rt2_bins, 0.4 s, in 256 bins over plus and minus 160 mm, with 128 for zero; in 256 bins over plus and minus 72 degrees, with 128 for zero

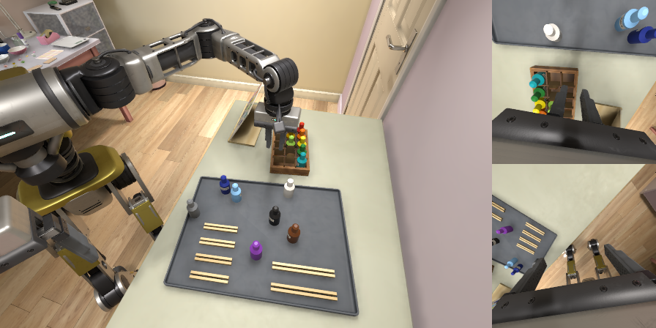R 403 16 267, 0 0 -100, 0 -100 0, 110. L 295 525 107, 0 1 -100, -82 -57 0, 26. Base. Camera 623 184 560, -54 38 -75, 62 79 -4

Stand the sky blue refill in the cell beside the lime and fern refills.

0 128 128 128 128 128 128 0 141 51 125 128 128 162 196 128 128 128
